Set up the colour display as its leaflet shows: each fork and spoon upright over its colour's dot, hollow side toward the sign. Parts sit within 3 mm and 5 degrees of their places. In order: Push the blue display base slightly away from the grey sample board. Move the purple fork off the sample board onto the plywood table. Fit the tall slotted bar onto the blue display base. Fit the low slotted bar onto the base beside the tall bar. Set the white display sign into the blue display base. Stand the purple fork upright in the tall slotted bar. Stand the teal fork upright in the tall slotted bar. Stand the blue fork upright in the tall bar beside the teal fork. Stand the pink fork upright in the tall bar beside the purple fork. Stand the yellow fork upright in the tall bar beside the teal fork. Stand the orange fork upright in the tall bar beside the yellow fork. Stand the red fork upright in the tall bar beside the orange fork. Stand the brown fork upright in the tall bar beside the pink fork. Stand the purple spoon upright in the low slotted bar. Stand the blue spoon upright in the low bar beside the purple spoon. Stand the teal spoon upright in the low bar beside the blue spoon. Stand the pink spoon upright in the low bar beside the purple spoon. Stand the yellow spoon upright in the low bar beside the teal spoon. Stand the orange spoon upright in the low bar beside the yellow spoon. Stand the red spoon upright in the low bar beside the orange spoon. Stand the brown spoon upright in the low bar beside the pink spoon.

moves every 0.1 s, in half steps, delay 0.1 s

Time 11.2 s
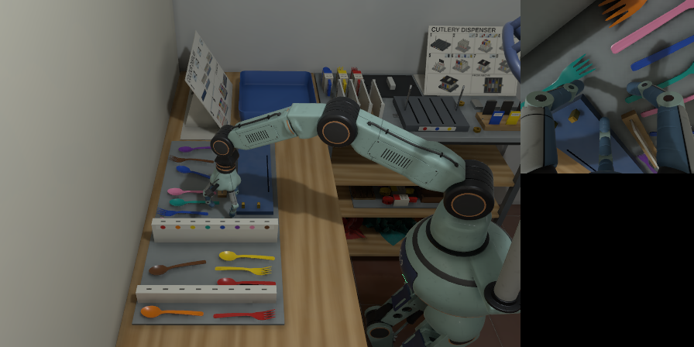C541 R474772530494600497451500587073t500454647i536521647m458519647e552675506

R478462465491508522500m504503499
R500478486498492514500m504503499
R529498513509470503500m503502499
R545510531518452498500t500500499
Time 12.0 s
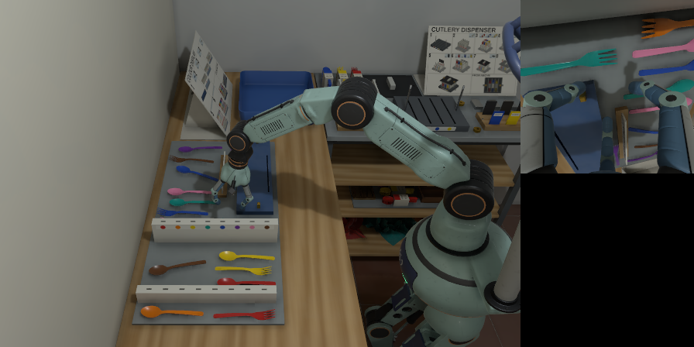C541 R480766530485599501421488560071t500456646i538522646m463522646e559659504

R507500507513466504500
R504502504509480503500
hold
hold
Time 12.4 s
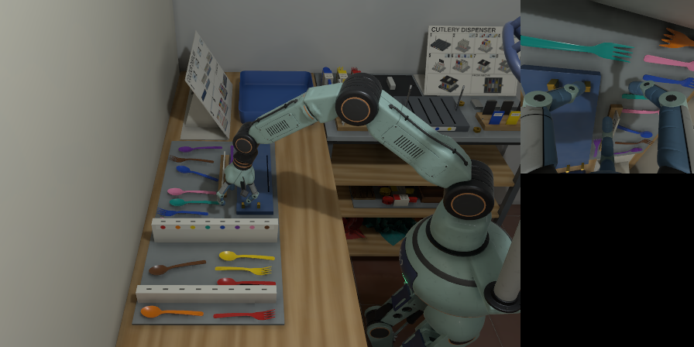C541 R482766532482598507408481533071t500456646i538522646m463522646e561656503

hold
Rt500497501i503502501m496502501
Rt500480502i518510502m482510502
Rt500457496i538522496m462522496
Rt500444484i550529485m450528485
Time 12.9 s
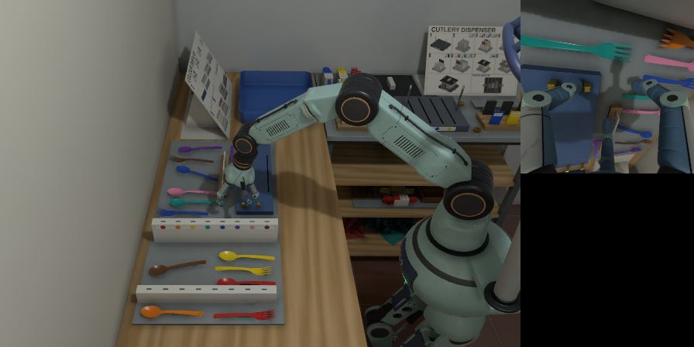C541 R482766532482598507408481534093t500445648i547527648m453527648e561656503

Rt500455481i540523483m460523483
Rt500475485i525515484m475514484
Rt500490492
Rt500494495
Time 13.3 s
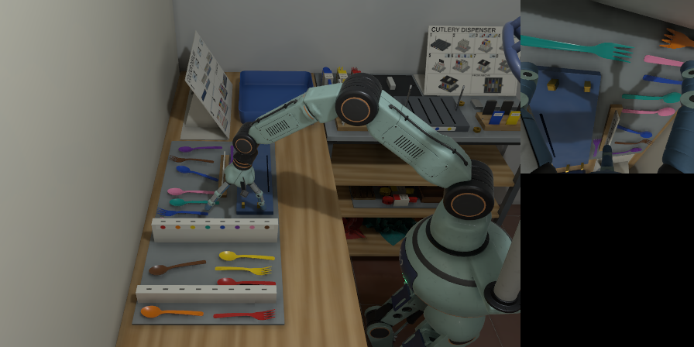C541 R482766532482598507408481534142t500399634i593554632m408553632e561656503

Rt500494494i502501498
hold
hold
R503514500
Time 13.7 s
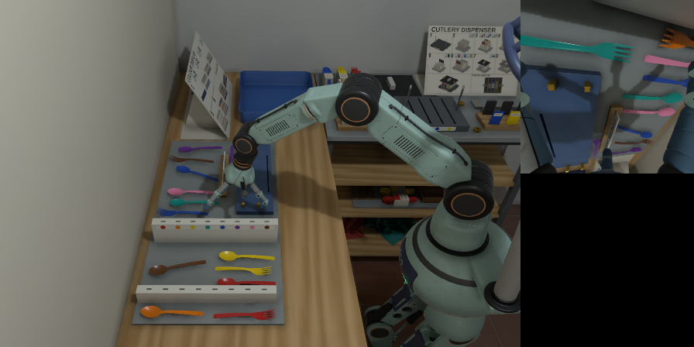C541 R482766532482598507408481534142t500391628i595555629m405555629e561656503

R506528500497500500500
R507534498
R507530498
R504524498
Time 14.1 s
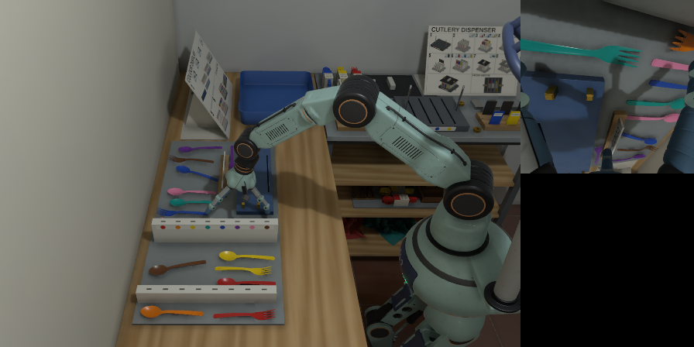C541 R483772532482598506408481534142t500391627i596555629m405555629e559658504

R503518500
R500514500
R500510500
hold
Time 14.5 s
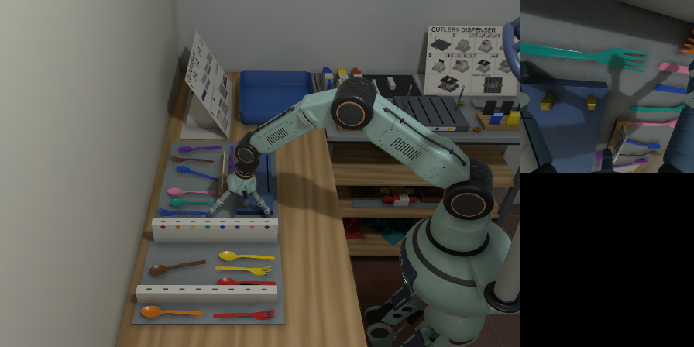C541 R483776532482598506408481534142t500391627i596555629m405555629e558660504

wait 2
R500502500
R499508501
R499514501
R497514500
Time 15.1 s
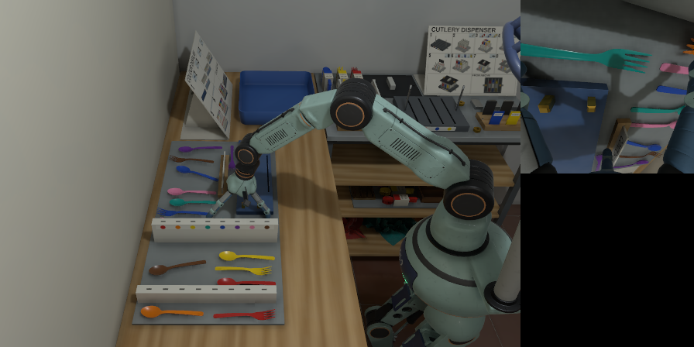C541 R483776532482598506408481534142t500391627i596555629m405555629e558661504

R497514500
R497514500t500501500
R500516500
R504514501
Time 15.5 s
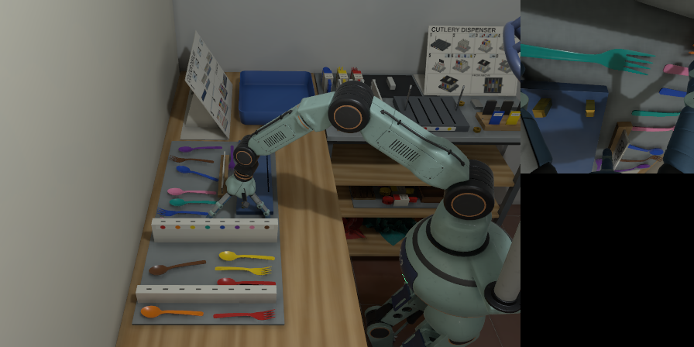C541 R483778532484599505407483534142t500390627i596555629m405555629e557663505

R510516501
R513516501
R516518501
R517520499
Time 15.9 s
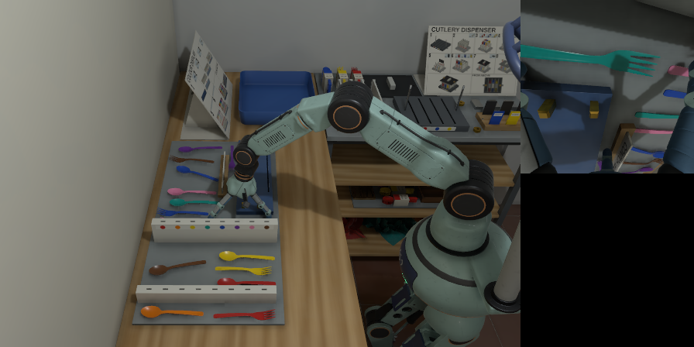C541 R485779532486599505407485535142t500392627i596555629m405555629e557663505

R517520499
R517520499
R514520500t500499500
hold
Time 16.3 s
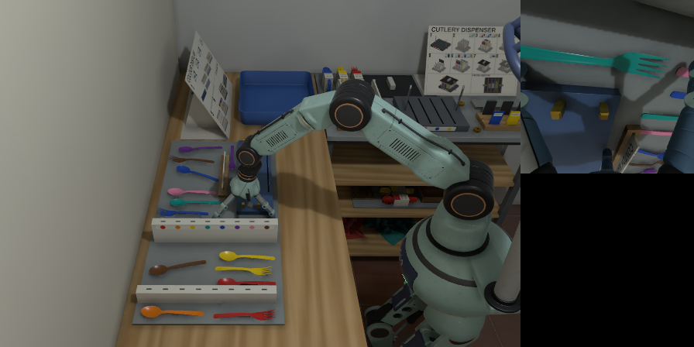C541 R487779532487599504407486535142t500392627i596555629m405555629e558661505

hold
hold
R506502500
R506488500m499501499
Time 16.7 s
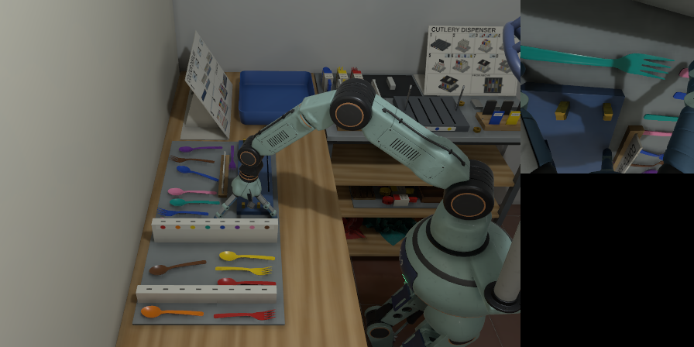C541 R489779531488599504407487535142t500390627i596555629m405555629e558661505

R496476499
R484474499
R475482501
R472492501
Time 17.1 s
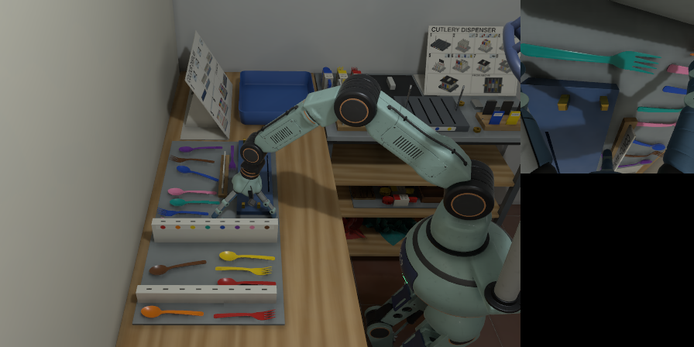C541 R487775531483598506408482534142t500391627i596555629m404556628e560657504

R480496501
hold
hold
hold
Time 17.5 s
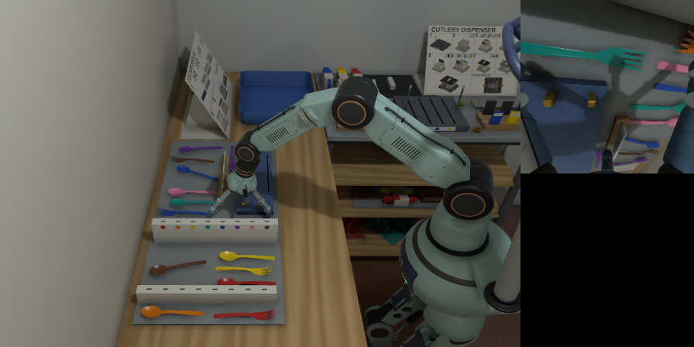C541 R484774532482598506408481534142t500391627i596555629m404556628e559659504

R497508503
R496512507
R495512511
R496506513
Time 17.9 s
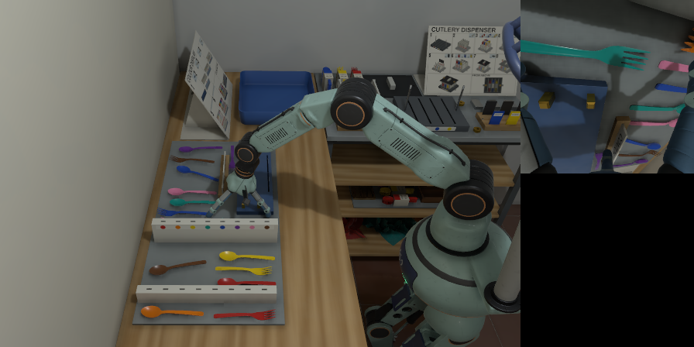C541 R483776533482598506408481534142t500391627i596555629m404556628e558660505

R499504516
R501502517
R499500518
R499500518
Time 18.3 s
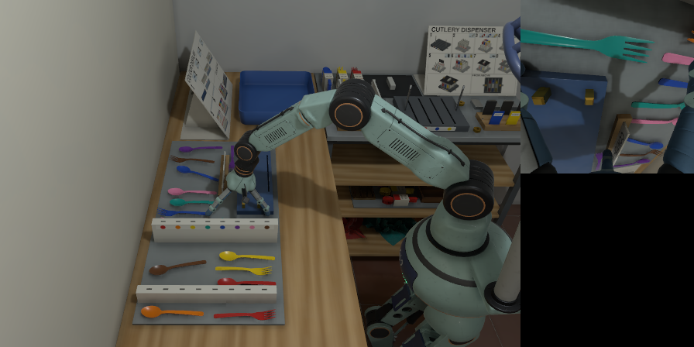C541 R483776535482598506408481535142t500390627i596555629m404556628e558662506

R499500518t500501501
R499500518
R500492508t500502501
R500482500
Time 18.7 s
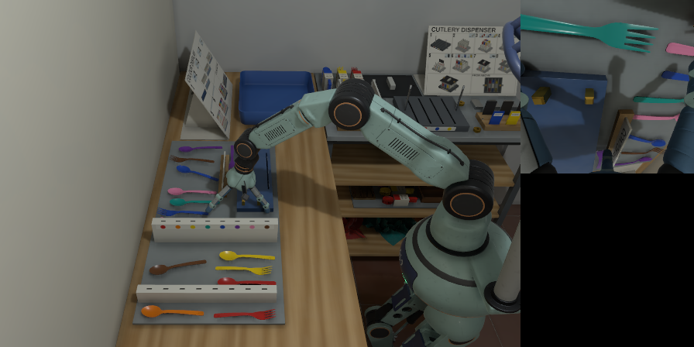C541 R483776538482598506408481535142t500390627i596555629m404556628e558663508

R501468496
R501460496
R501452496
R500452497t500499500
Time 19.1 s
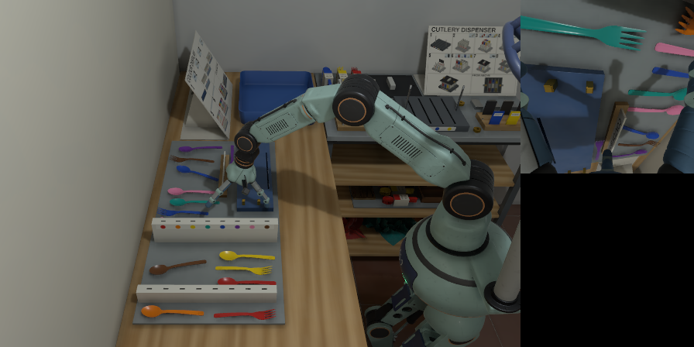C541 R483769538482598506408481534142t500392627i596555629m404556628e560659507

R499470499
R500490500
hold
hold
